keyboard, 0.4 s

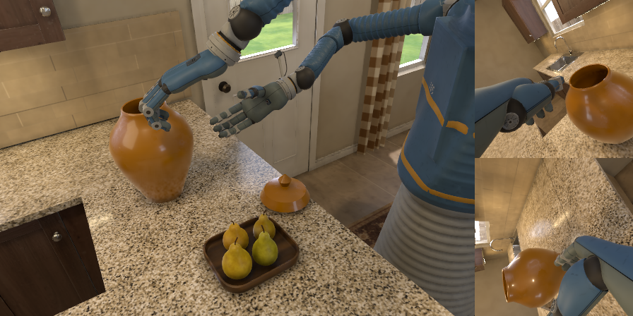R -66 489 1069, -67 -14 -73, -57 73 38, 154, tips 26 -17 196, 37 167 198, 7 168 200, -22 168 194. L -176 415 833, -14 99 -1, 97 14 19, 0, tips 106 -152 127, 41 -130 168, 8 -136 178, -24 -126 169. Camera 756, -4 54 84, 100 7 0

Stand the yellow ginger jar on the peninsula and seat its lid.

R> a6 f4 s5 k18 e5 j1 L> a40 r12 w79 k2 q4 l1
